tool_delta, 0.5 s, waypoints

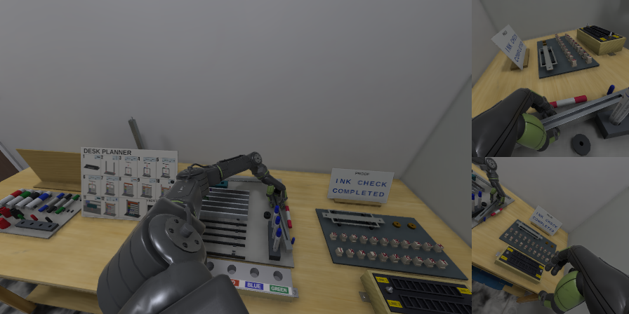R 500 250 15, 0 100 0, 22 0 98, 36, tips 15 21 124, 24 72 125, 6 73 125, -10 40 66, -22 39 60. L 175 582 508, 0 90 -43, -100 -3 -5, 16, tips 15 -33 124, 23 -64 125, 6 -64 125, -10 -41 58, -21 -41 53. Base. Head 58 33. Camera 617, 0 55 84, 100 0 0

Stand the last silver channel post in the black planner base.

R500500500500500500499t500500500i500500500m500500500r500500500l500500500 L540502417500500500485t503474490i498513496m500513494r499498498l500499498 B500500500
